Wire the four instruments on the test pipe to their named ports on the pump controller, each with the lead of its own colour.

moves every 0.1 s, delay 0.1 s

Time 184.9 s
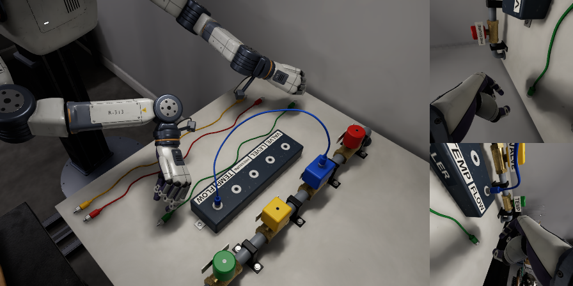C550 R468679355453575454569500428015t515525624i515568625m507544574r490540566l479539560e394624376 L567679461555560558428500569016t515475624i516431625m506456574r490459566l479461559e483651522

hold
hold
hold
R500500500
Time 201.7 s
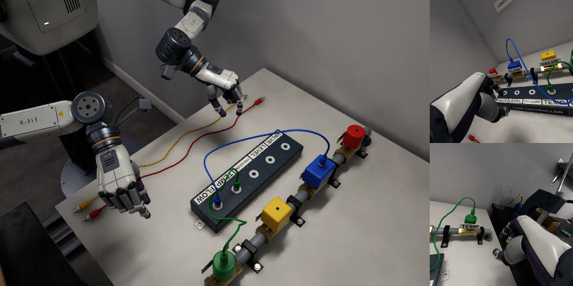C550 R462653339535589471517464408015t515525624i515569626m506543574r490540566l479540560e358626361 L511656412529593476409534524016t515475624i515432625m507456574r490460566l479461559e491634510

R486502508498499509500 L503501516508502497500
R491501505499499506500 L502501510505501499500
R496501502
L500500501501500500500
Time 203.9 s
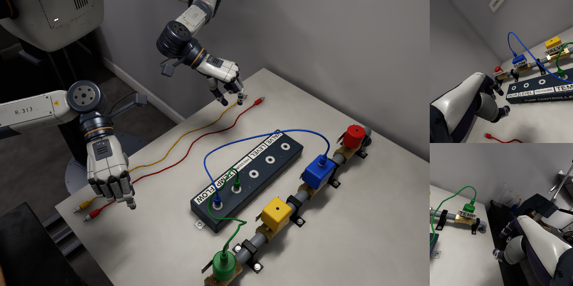C550 R455654343522592468525463410015t515525624i515569626m506543574r490540566l479540560e356622363 L512656420532594487412535531016t515475624i515432625m507456574r490460566l479461559e494631515

R469499480500503500500 L478499473500503500500 B503515515
R469499480500503500500 L478499473500504500500 B503515515
R469501480500503500500 L478500473500504500500 B503515514
R471501481500503500500 L479500474500503500500 B504515514
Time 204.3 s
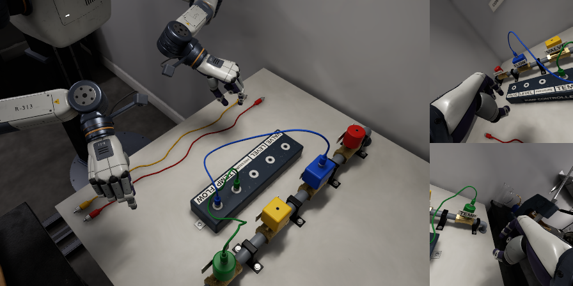C550 R455654343522592469525463410015t515525624i515569626m506543574r490540566l479540560e355619367 L512656420532594487412535531016t515475624i515432625m507456574r490460566l479461559e495631515

R472500481500504500500 L479500476500503500500 B504514513
R475500483500503500500e476488501 L481500478 B503512513
R477500485500502500500 L483500480500502500500 B503511511
R479499487500502500500 L485499482500502500500e493497484 B503510509
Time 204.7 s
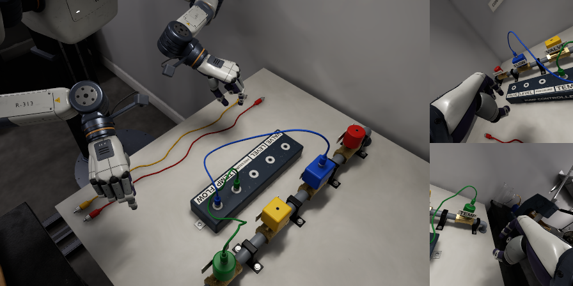C550 R455654343522592468525463410015t515525624i515569626m506543574r490540566l479540560e355616370 L512657420532594487412535531016t515475624i515432625m507456574r490460566l479461559e495632515

R483501489500502500500 L488500486500502500500e495497489 B502508507
R489500492 L492500490e497497493 B501505506
R492500495500501500500 L494500494500501500500 B501503504
L497500496
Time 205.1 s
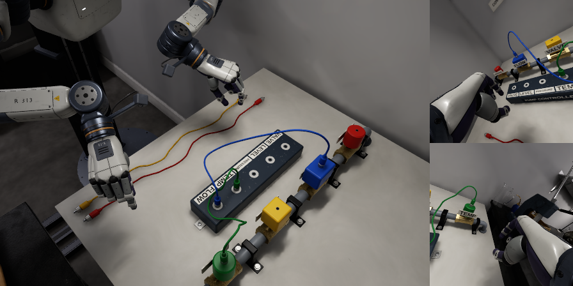C550 R455654343522592468525463411015t515525624i515569626m506543574r490540566l479540560e354613373 L512656420532594487412535531016t515475624i515432625m507456574r490460566l479461559e495631514

hold
hold
hold
R500500500 L500500501
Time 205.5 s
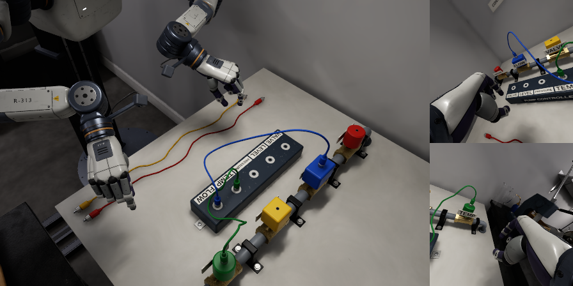C550 R455654343522592468525463410015t515525624i515569626m506543574r490540566l479540560e354613373 L512656419532594487412535531016t515475624i515432625m507456574r490460566l479461559e495631514

hold
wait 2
R494500503499499504500 L501500507503501499500
R487501507497499508500 L502500515507502497500
R479502513496498512500 L503501525511502495500
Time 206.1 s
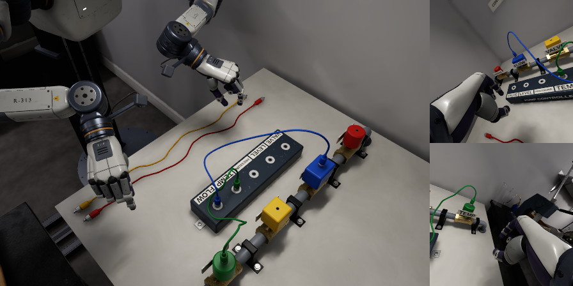C550 R454654343521592468526463411015t515525624i515569626m506543574r490540566l479540560e354612373 L512656420533594488412535532016t515475624i515432625m507456574r490460566l479461559e496631515

R474503516495497515500 L504501531513503495500
R471504518494497518500 L504502535516503494500
R470504519494497519500 L505502536517504494500e512490519
R470505519494497519500 L505503536517504494500e511489518
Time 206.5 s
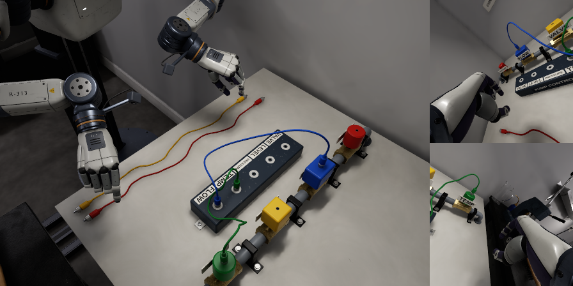C550 R444655349504593462536463414015t515525624i515569626m506543574r490540566l479540560e351611374 L514657432539592502416535541016t515475624i515432625m507456574r490460566l479461559e499629521

R469505519494497519500 L506505536517504494500e510490519
R470507518494497519500 L505507534517503495500
R471510517495497519500 L506511533518504495500
R474513515496497519500 L506514529518504496500
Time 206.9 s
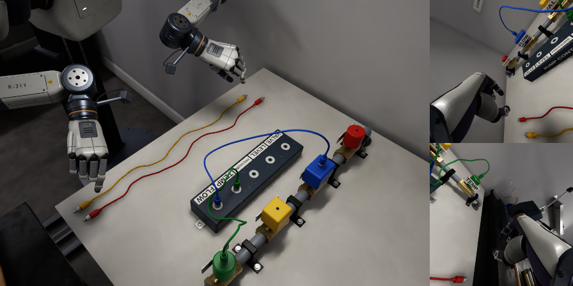C550 R431657356482587455548468419015t515525624i515569626m506543574r490540566l479540560e348610374 L516658447548586521421531553016t515475624i515432625m507456574r490460566l479461559e503625529

R476517513497497519500 L507518527518504497500
R479522511497496520500 L507522525518504498500
R481526509498496520500 L507525522518504498500e503498509
R483529508499496519500 L508528520517504499500
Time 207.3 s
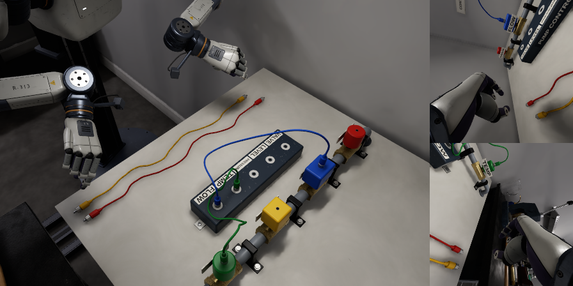C550 R420663362463578449559478423015t515525624i515569626m506543574r490540566l479540560e348612375 L519665459553576538426520564016t515475624i515432625m507456574r490460566l479461559e505625534

R485531506499497518500 L508528518517504499500
R487529505500497517500 L507526515515504500500
R490524504500497514500 L505520512512503500500
R493517502500498510500 L504514509508502500500
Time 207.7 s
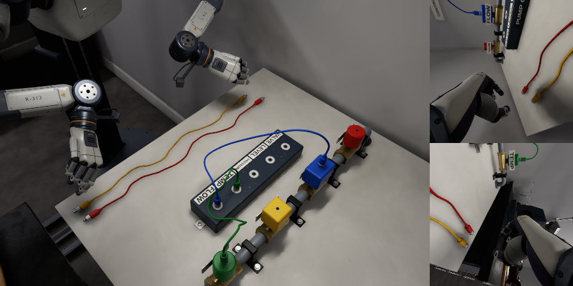C550 R414674364447566446567493426015t515525624i515569626m506543574r490540566l479540560e351617374 L523675466557565551430506571016t515475624i515432625m507456574r490460566l479461559e505626536

R495511501500499506500 L502509506505501500500
R498505501
L500502501
hold
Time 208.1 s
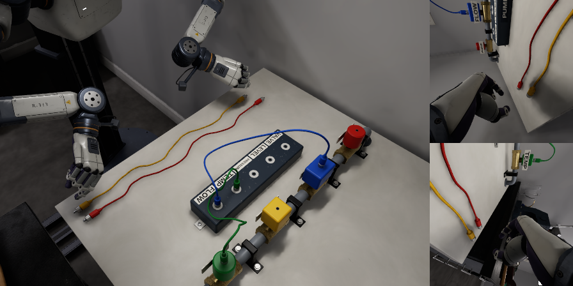C550 R411679365442560445569500427015t515525624i515569626m506543574r490540566l479540560e353619375 L524679469558560555431500573016t515475624i515432625m507456574r490460566l479461559e505627536

R500500500
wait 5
L500499500
hold
hold
hold
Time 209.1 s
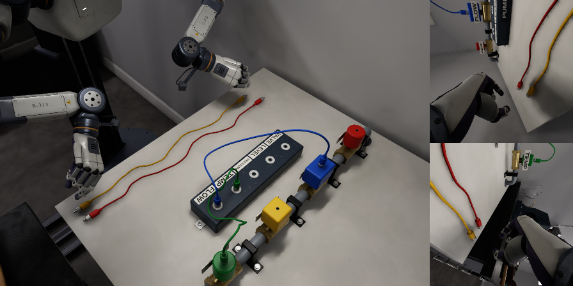C550 R411679365442560445569500427015t515525624i515569626m506543574r490540566l479540560e353619375 L524679469558560555431500573016t515475624i515432625m507456574r490460566l479461559e505627536

R500510500e504501499 L500510500500501500500
R500520500500499500500 L500521500
R501531500 L500533500500502500500e495513498
R500536499 L501536499500502500500e494514497
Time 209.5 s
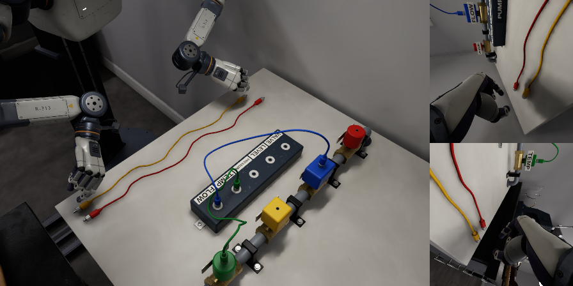C550 R411684365442560445569500428015t515525624i515569626m506543574r490540566l479540560e354620374 L524684469559560554432500573016t515475624i515432625m507456574r490460566l479461559e505629537

R500536500 L500536500e493515497
R500529500 L500529500500501500500e494514498
R500520500 L500521500e495510498
R500513500 L500513500
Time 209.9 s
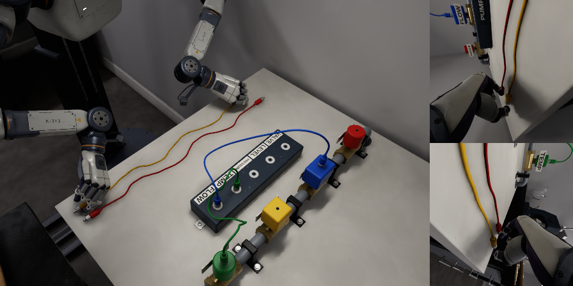C550 R411697365442560445569500428015t515525624i515569626m506543574r490540566l479540560e358625375 L524697469560560553434500575016t515475624i515432625m507456574r490460566l479461559e502634535

R500506500
R500503500
L500501500
Rt500504500i500495500 Lt501496500i500504500
hold
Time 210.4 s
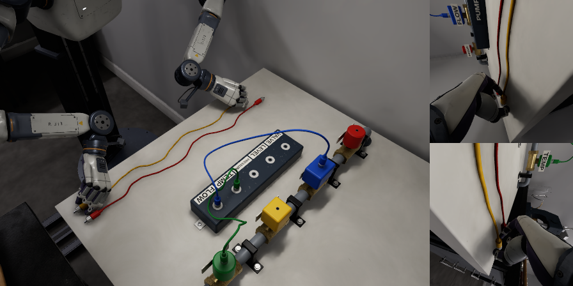C550 R411699365443560445569500428015t515525624i515569625m506543574r490540566l479540560e359627376 L524699469560560553434500575016t514475624i515432625m507456574r490460566l479461559e501636535

Ri500494500 Lt501496500i501505500
Rt501503501i501494500 Lt501496500i501506500
Rt501503501i501494500 Lt501496500
Rt500504500i501493499 Lt501496500i501506500
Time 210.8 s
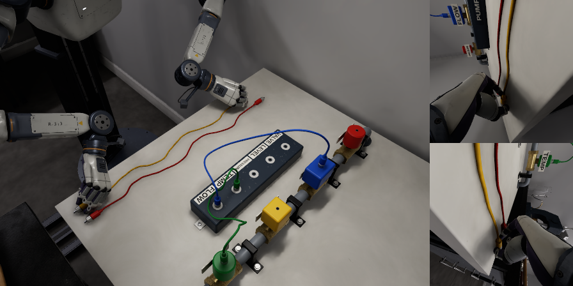C550 R411699365443560445569500428009t515529624i515564626m506543574r490540566l479540560e359627376 L524699469560560553434500575010t514471624i515435626m507456574r490460566l479461559e501636535

Rt500506500i501493500 Lt500496500i501507500
Rt500504500 Lt500496500i501507499
Rt501508497i501492497m500500499l500500499 Lt500496500i501509499
Rt502515495i503486494m500500497r500500497l500500497 Lt501496499i502509498
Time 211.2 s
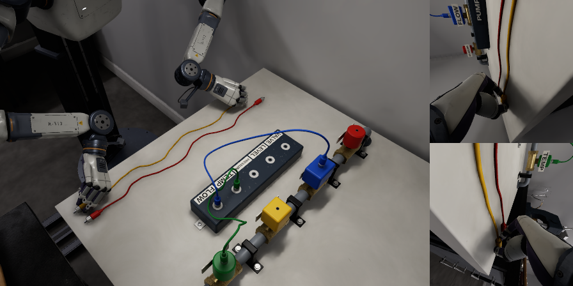C550 R411699365443560445569500428004t514531625i516559627m506543574r490540566l479540560e359627376 L524699469560560553434500575005t515467625i515438627m507456574r490460566l479461559e501636535

Rt503520492i504481491 Lt501489496i502515495m500500498r500500497l500500498
Rt502518494m500500497r500500497 Lt502482493i504521491m500500497l501500497
Rt502518494i503480492m500500497r500500497l501501498 Lt502481493m500500497r500500497
Rm500500497l501501498 Lt502481493i504521492m500500497r500500497l501499497
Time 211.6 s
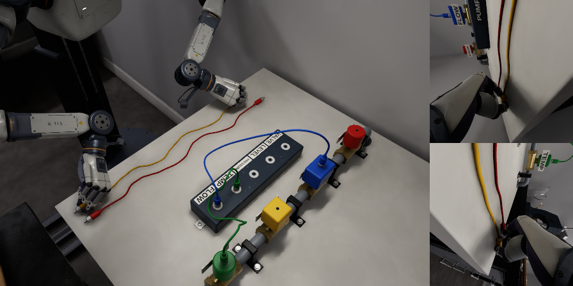C550 R411699365443560445569499428002t515534624i517559626m506543571r490540563l479540557e359627376 L524699469560560553434500575003t515466624i516441626m507456572r490460564l479461558e501636535

Rm500500497r500500497l501501498 Lm500500497r500500497
Rm500500497r500500497l500500498 Lm500500497r500500497l500500498
Lm500500497r500500497l500500498
Rt503518494m500500497r500501497l500500498
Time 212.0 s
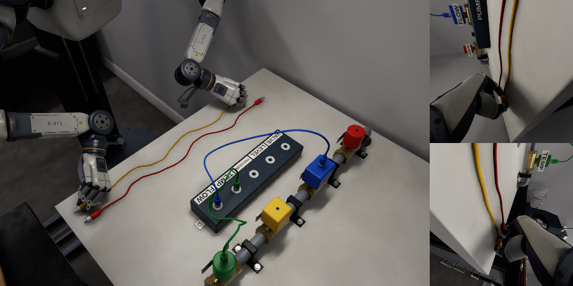C550 R411699365443560444569499428002t515534624i517559626m506543567r490540560l479541554e359627376 L524698469560560553433501575002t514465624i518441626m507456568r490460561l479460555e501636535

Lt504482494m500500497r500499497l500499498e498507504
Le493519509
Rm500501498r499501499l500501498 L499504499m500500497l500499498e488529514
Le485532514
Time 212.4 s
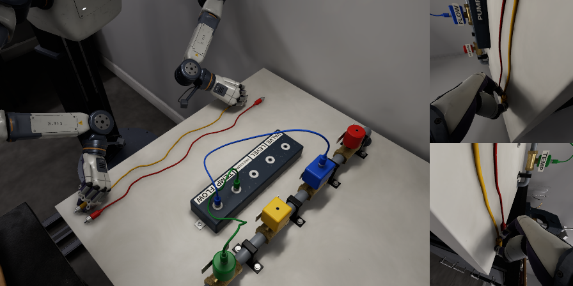C550 R411699365443560444569499428002t515534624i517559626m506543564r490541557l479541552e359627376 L524698469560560553433501575002t515466624i518441626m507456565r490459557l479459552e501638536

Lm500499498r499499499l500499499e483532513
Rm500501499r500502499 Le481532512
Le479531511
Lt504481494r500498499e478529509
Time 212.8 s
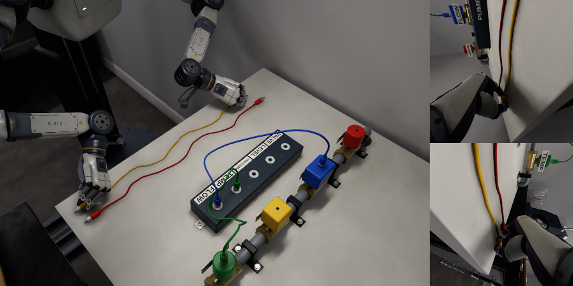C550 R411699365443560444569500428003t515534624i517559626m506545563r490542556l478542551e359627375 L524698469560560553433501575003t515466624i518441626m507455563r490458556l478458551e494650541

hold
Le491510503
hold
Lt505481493
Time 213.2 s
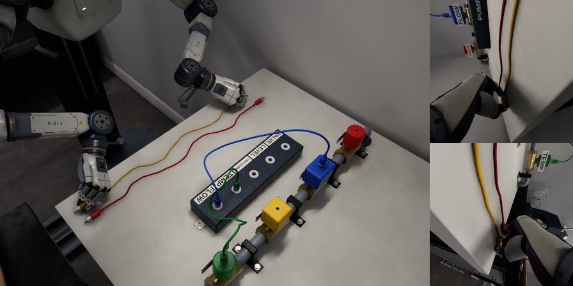C550 R411699365443560445569500428003t515534624i517559626m506545562r490543556l478542551e359627376 L524698469560560553433501575003t515466624i518441626m507455563r490457556l478458551e489658543

hold
hold
R502491501t504525490i504473487 L499493500498500501500t505474489i503527488
R504479503500500498500t505526489i505471486 L499482500495499502500t504472488i503529487
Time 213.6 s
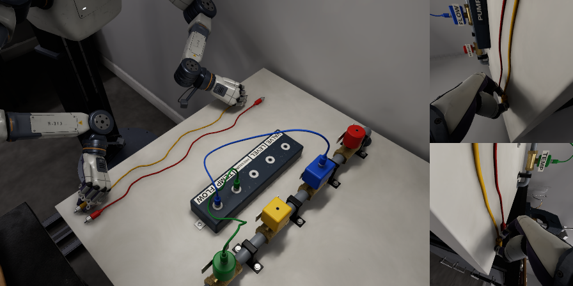C550 R411699365443560445569500428003t515534624i517559626m506545562r490543556l478542551e359627376 L524698469560560553433501575003t517466624i518441626m507455562r490457556l478458551e488658543

R508464503500501494500t505524491i504474489 L501467498491498502500t504475490i503526489
R511458504501503491500t504516495i503483494 L501460496488497502500t502483494i503518493
R516456504501504486500t502512496i502486495 L502458495485495502500t501487496i502514495
R519459503501504483500t501513496 L503462494483495503500e506493502
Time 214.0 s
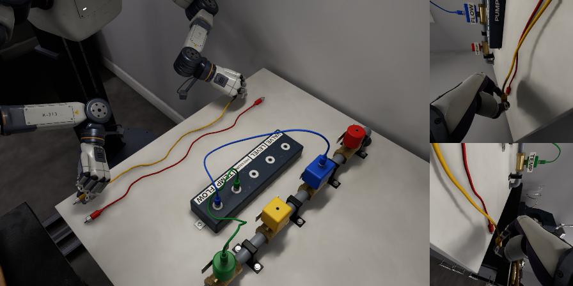C550 R414687366446564446568495427003t517533624i516558626m507545562r490543556l478542551e356623375 L524688468557567547432507573003t519466624i516441626m507455562r490457556l478458551e490657545

R521461502501504481500 L504465493482495503500t499487496e506494502
R521462501502505481500 L504466493482495503500e504495501
R522463502502505481500 L503466493482495503500e502497500
R522463501502505481500 L503466493482495503500e502497499
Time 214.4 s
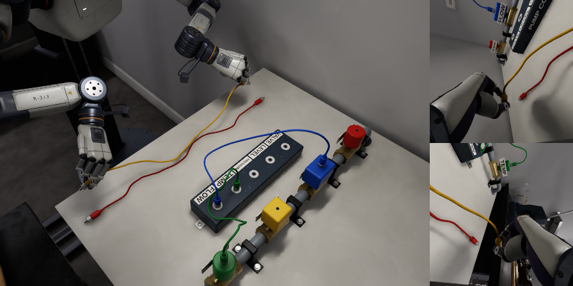C550 R423672367460577450561481423004t517532625i516558626m507545562r490543556l478542551e355618374 L525674465551579534427520565003t518466625i516441626m507455562r490457556l478458551e492654546

R524466499502505481500 L504468491482495503500
R527469496503506481500 L506470490483495504500
R531473493504506482500 L508473487483495504500
R534477490505506482500e515496497 L510476485483495505500t499486495
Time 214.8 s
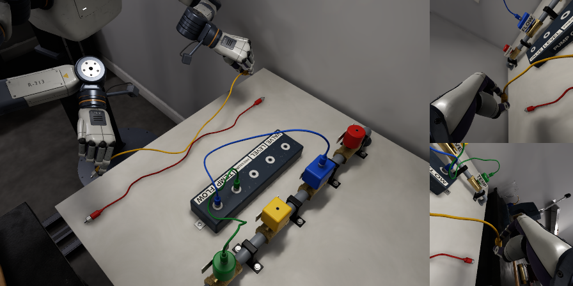C550 R433659367478586454548469418004t517532625i516558626m507545562r490543556l478542551e356616373 L526662461545588516421531553003t518466625i516441626m507455562r490457556l478458551e493653545

R538481487506505482500t499514496e518498498 L513480481483495506500
R541485484507505483500 L516484478483495507500
R544490481509506483500 L518489475484495508500
R547493478509506483500t501517495i503484494 L520491473484495508500
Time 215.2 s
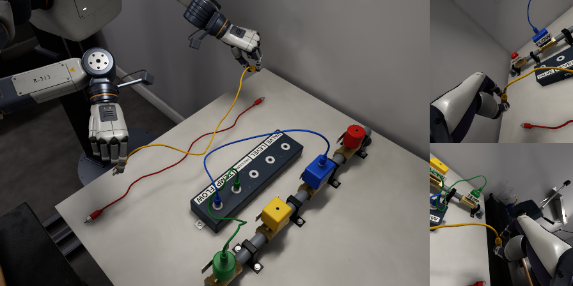C550 R448651362497593462533466412004t516532625i516558626m507545562r490543556l478542551e363616372 L531654453537593498415535540003t517466624i516441626m507455562r490457556l478458551e492653539

R548495477509506484500t502520493i503481492 L522494470484495508500
R549495477509506484500t503523492i504479491 L523496469484495509500t500483494i503517493e498493478
R549495477510506483500t503525490i505476489 L524498468484495509500t500480493i504520492
R548495477510505483500t503528489i505474488e529506504 L524498469484495509500t500478492i504523491
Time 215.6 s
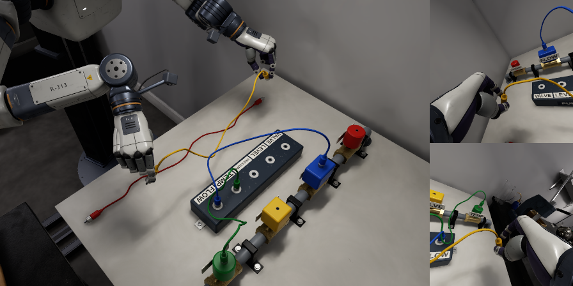C550 R467649354515595474518472406003t515533625i516558625m507545562r490543556l478542551e374619372 L538651441526595481409531526003t517466624i516441626m507455562r490457556l478458551e491651530

R548496477509505483500t503529488i505473487e530505505 L524498468484495509500t502475490i504525489
R548496477509506484500e532503506 L523499468484495510500t504473489i502528487
R549496478509506484500 L521503469485495510500t507472488i503529486
R549496478510506484500 L519509472485495510500i504528486
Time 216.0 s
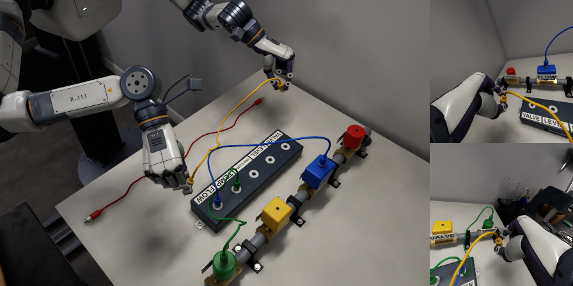C550 R487647345535593485505482402003t514534624i517558626m507545562r490543556l478542551e386621374 L547650427515591462404522514002t512466624i517442626m507455562r490457556l478458551e490647521

R550497480509506483500 L515520475486494510500e495494484
R551500484509506484500 L510531479487494511500e497496491
R550504495507505487500t506528488i504472486 L504541485490495510500e499500499
R547508507505503491500 L499546492492496508500e498506504
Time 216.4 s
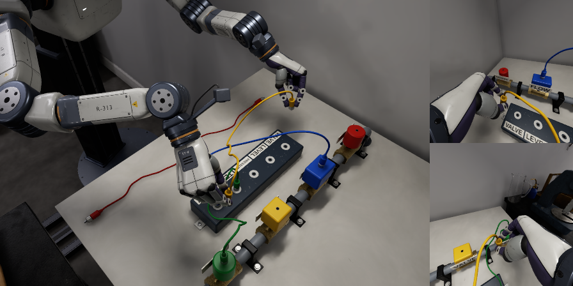C550 R507645337553584493495495400002t513534624i517558626m507545562r490543556l478542551e402623379 L553657416506584447400509504002t514466624i516442626m507455562r490457556l478458551e488644514

R537516515502502495500 L497545497495496506500e495510504
R525523517t507527488 L497538499497498504500t506475490i504525489e494510501
R512523511t507524490i504475488 L497528499499499502500t506483494i503517494e496506501
R503518504t506516495i502483493 L498518500t505486495i501513495e499502502
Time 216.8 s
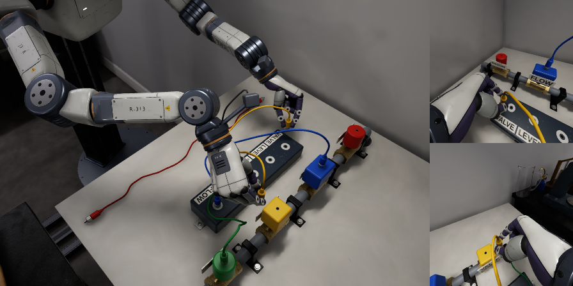C550 R523651341560580495491501400002t513534624i517558626m507545562r490543556l478542551e415624386 L552674414501580440400500499002t514466624i516442626m507455562r490457556l478458551e486647515

R499510500t505513496i501487495 L499509500e500500502
R499504500
Rt502514496
Rt500514496
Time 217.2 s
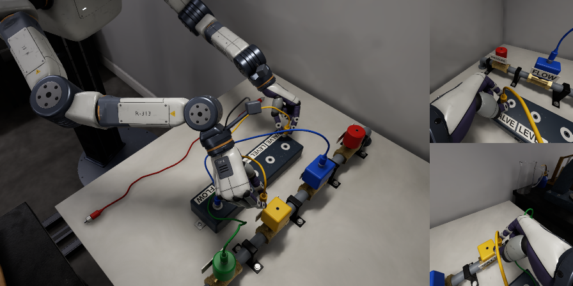C550 R524655342560580495491500400004t517533624i516558626m507545562r490543556l478542551e416626387 L552679414501580440400499498003t517466624i516441626m507455562r490457556l478458551e486647515

hold
L500500500t500486496
hold
hold
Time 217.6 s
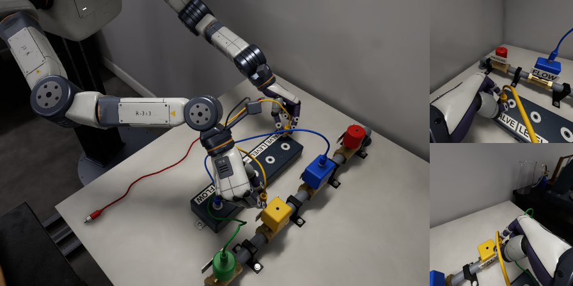C550 R524655342560580495491500400004t516533625i516558625m507545562r490543556l478542551e416626387 L552679414501580440400499498003t517466624i516441626m507455562r490457556l478458551e486647515

hold
hold
hold
hold
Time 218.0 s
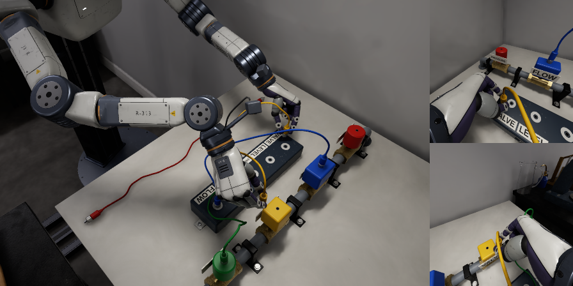C550 R524655342560580495491500400004t516533625i516558625m507545562r490543556l478542551e416626387 L552679414501580440400499498003t517466624i516441626m507455562r490457556l478458551e486647515

hold
hold
R507501500499500500500 L500500495
R514503501498500500500 L500500490500500498500e501492492
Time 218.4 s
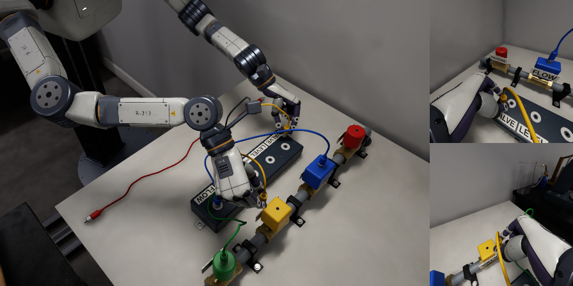C550 R524655342560580495491500400004t516533625i516558625m507545562r490543556l478542551e416626387 L552679414501580440400499498003t517466624i516441626m507455562r490457556l478458551e486647515

R520503502498500501500 L501500486500500497500e501489488
R520503501497500501500 L502500486501500497500e501487488
R517503501 L501502488501500498500e500488489
R511505501 L500503492500500498500e500492492
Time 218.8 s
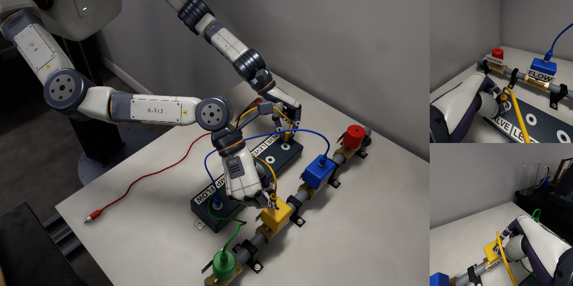C550 R530657342559580493491497400004t516533625i516558625m507545562r490543556l478542551e423624392 L552679409503580441400502498003t517466624i516441626m507455562r490457556l478458551e486644511

R506505500499500500500 L499504496e501496497
R502505500 L500504499e502497500
R501505500t500514495 L501505500e503497500
R500505500 L501505501e502498501
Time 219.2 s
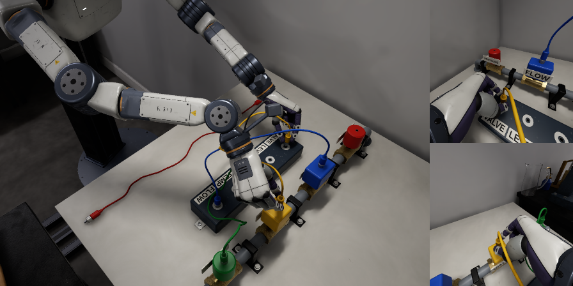C550 R533658342559580492491496400004t516533625i516558625m507545562r490543556l478542551e427624395 L552680407504580440400504499003t517466624i516441626m507455562r490457556l478458551e486641509

R500505500 L499505500t499486495e502498500
R499505499 L500505500e502497500
Lt500484495i503516495
Rt500516495i503484494 Lt500482493i503519493
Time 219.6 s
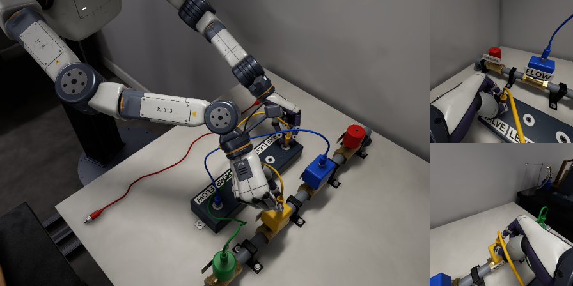C550 R533660343559580491492496400004t516533624i516558625m507545562r490543556l478542551e427624395 L552681407504580440400504498003t516466624i516441626m507455562r490457556l478458551e487640509

Rt500519494i503481493 Lt501479493i504521492
Rt501522492i504478491 Lt501477491i504524490
Rt501525491i505476489 Lt502475489i505527488
Rt501527489i505473487 Lt502472488i503529486
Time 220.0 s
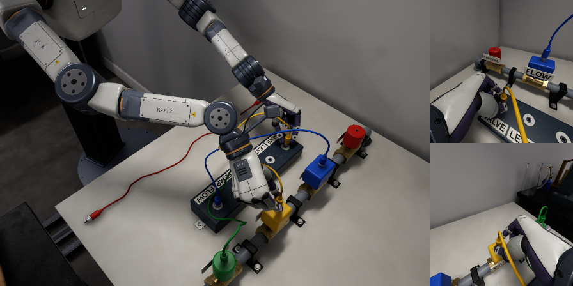C550 R533660342559580491492495400003t516533624i516558626m507545562r490543556l478542551e427624395 L552682407504580440400504499002t516465624i518441626m507455562r490457556l478458551e487640509

Rt501528488i505472486 L501503500
Lt503473488
hold
hold
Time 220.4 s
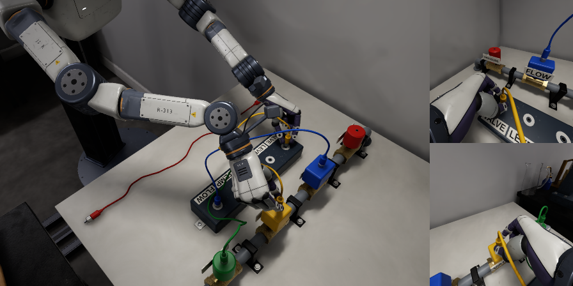C550 R533660343559580491492496400002t516534624i517558626m507545562r490543556l478542551e427624395 L552682407504580440400504499002t515465624i516441626m507455562r490457556l478458551e487640510

R500505499 L500506500
R501507499 L501508499
R501509498 L501510499e501497498
R501510498 L501511499e502496499
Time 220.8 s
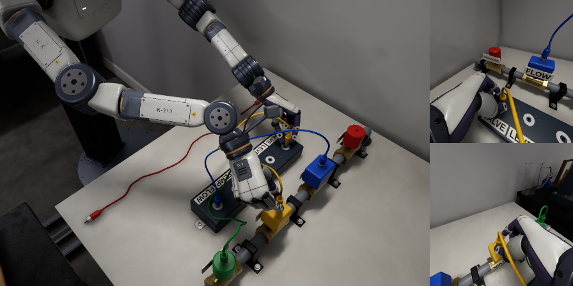C550 R533660343559580491492496400002t515534624i517558626m507545562r490543556l478542551e427625396 L552682407505580440400505499002t515465624i516441626m507455562r490457556l478458551e487640509

hold
hold
hold
R501510497501500502500t504534484i506465480 L500511500t503466483i507536480
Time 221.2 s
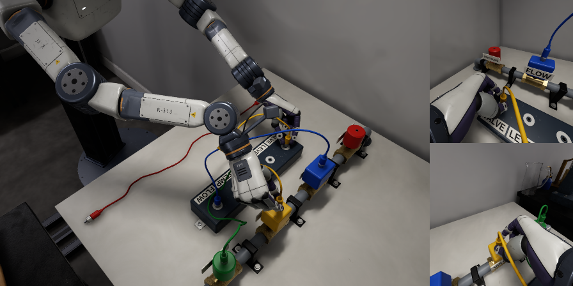C550 R533660343560580491492495400002t515534624i517558626m507545562r490543556l478542551e427625396 L552682407505580440400505499002t516465624i516441626m507455562r490457556l478458551e488639509

R502512497502500502500t504536482i506464478 L500512500t504464482i508538479
R502513497503500502500 L501514500t504464481i508538478e500498499
R502515498i507464478 L501515499502500500500e501497498
R502516497502500503500 L501516500e502497498
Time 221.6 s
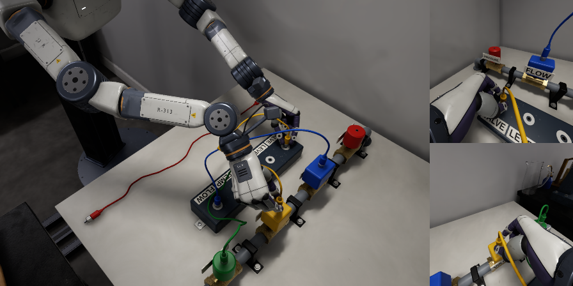C550 R533661343559580493492497400002t516534624i517557625m507545562r490543556l478542551e428624396 L552683407505579439400505499001t516464624i516441626m507455562r490457556l478458551e488638509

R502518498502501503500 L501517500
R502519498 L502518500
R502520498t504537482i507464479 L502520500e498500497
R502519497 L501520500e499499497
